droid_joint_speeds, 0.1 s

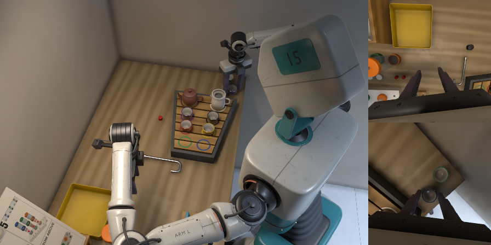R joints 111 56 -120 98 -80 77 62, 472 -327 28, 0 0 -100, -41 -91 0, 59. L joints 102 66 -85 110 -80 103 -95, 410 320 138, 0 0 -100, 64 -77 0, 56. Torso joints 291. Base. Camera -95 645 1159, 41 -47 -78, -76 -65 -1

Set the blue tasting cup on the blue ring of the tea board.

[0.00, 0.04, 0.00, 0.03, -0.01, -0.03, -0.01, 0.68, 0.00, 0.00, 0.00, 0.00, 0.00, 0.00, 0.00, 0.56, 0.000, 0.000, 0.000, 0.00]
